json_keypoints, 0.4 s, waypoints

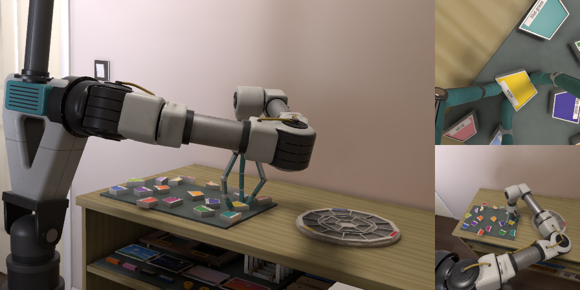R 522 -254 29, 0 0 -100, -17 98 0, 34, tips 0 -15 199, 36 20 200, -12 7 200. Base. Camera -776 -1072 494, 80 56 -19, 58 -81 4
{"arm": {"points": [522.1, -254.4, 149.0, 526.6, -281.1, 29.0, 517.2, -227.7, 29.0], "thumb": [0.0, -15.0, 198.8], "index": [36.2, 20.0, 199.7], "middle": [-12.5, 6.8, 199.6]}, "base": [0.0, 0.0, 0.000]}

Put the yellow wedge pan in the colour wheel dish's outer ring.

{"arm": {"points": [520.7, -263.2, 189.7, 524.1, -282.1, 69.7, 516.7, -243.9, 69.8], "thumb": [0.0, -13.0, 198.2], "index": [27.8, 14.4, 198.6], "middle": [-10.0, 8.0, 199.0]}, "base": [0.0, 0.1, 0.000]}
